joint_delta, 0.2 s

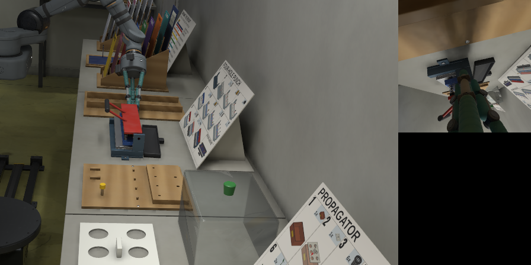R joints -48 62 49 95 -83 55 -94, 557 -196 61, 0 -70 -71, 87 35 -35, 19. Torso joints 711. Base. Camera 386 -2219 742, 20 91 -35, 98 -17 12

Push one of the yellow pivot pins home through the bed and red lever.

R504502500500497496500492 B500500500
